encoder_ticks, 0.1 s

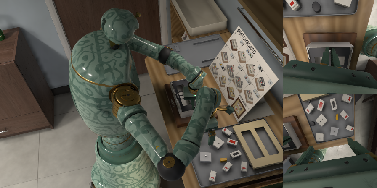R joints 84 76 -63 128 138 -126 96, 384 -338 197, 0 0 -100, 0 -100 0, 110. L joints 69 -12 -68 82 109 -142 -149, 416 -117 92, 0 0 -100, -96 27 0, 8. Torso joints 267. Base. Camera 85 -1005 1242, 6 67 -74, 97 -21 -11
3001,2918,1332,3507,3617,617,3135,110,2834,1915,1274,2980,3284,427,349,8,267,0,0,2048

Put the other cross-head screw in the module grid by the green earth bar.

3001,2917,1331,3506,3617,617,3136,110,2831,1915,1274,2981,3282,427,344,0,267,0,0,2048
